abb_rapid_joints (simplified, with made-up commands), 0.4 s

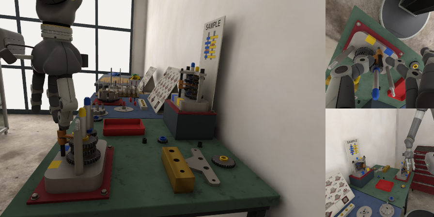R joints 56 24 16 142 -24 20 -140, 302 -210 145, -1 3 -100, -37 93 3, 26, tips 0 -25 175, 30 103 173, 0 24 178, -30 102 173. Torso joints 886. Base. Camera 356 -711 300, 37 89 -25, 93 -37 8
MoveAbsJ [56.4,24.0,15.7,141.9,-24.4,20.2,-140.4], v10, fine, tool0;
g_MoveTo 26.3;
Set_thumb [0.0,-25.3,175.2];
Set_index [30.3,102.5,172.6];
Set_middle [0.0,24.3,178.0];
Set_ring [-30.3,101.8,172.6];
Set_torso [885.7];
Set_base [0.0,0.0,0.0];

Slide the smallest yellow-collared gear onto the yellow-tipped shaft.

MoveAbsJ [63.4,11.0,23.1,141.6,-14.8,34.6,-150.0], v200, fine, tool0;
g_MoveTo 34.7;
Set_thumb [0.0,-29.4,175.5];
Set_index [30.3,124.0,157.6];
Set_middle [0.0,28.0,177.8];
Set_ring [-30.3,123.7,157.5];
